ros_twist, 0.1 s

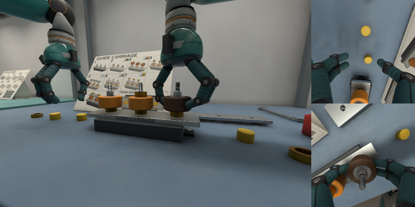R 425 43 60, 0 -1 -100, -49 -87 1, 50, tips 0 -37 135, 12 29 129, -12 31 130. L 428 365 70, -4 -4 -100, 100 2 -4, 65, tips 0 42 142, 12 -41 142, -12 -41 142. Base. Camera 182 25 102, 95 27 -14, 27 -96 0

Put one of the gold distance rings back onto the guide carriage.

right_twist: {linear: {x: 0.000, y: 0.000, z: 0.000}, angular: {x: 0.00, y: 0.00, z: 0.00}}
right_gripper: {position: 0.035}
right_thumb: {thumb_x: 0.000, thumb_y: 0.000, thumb_z: 0.000}
right_index: {index_x: 0.000, index_y: 0.000, index_z: 0.000}
right_middle: {middle_x: 0.000, middle_y: 0.000, middle_z: 0.000}
left_twist: {linear: {x: 0.004, y: 0.211, z: -0.055}, angular: {x: 0.05, y: 0.03, z: -0.01}}
left_gripper: {position: 0.065}
left_thumb: {thumb_x: 0.000, thumb_y: 0.000, thumb_z: 0.000}
left_index: {index_x: 0.000, index_y: 0.000, index_z: 0.000}
left_middle: {middle_x: 0.000, middle_y: 0.000, middle_z: 0.000}
cmd_vel: {linear: {x: 0.000, y: 0.000}, angular: {z: 0.00}}
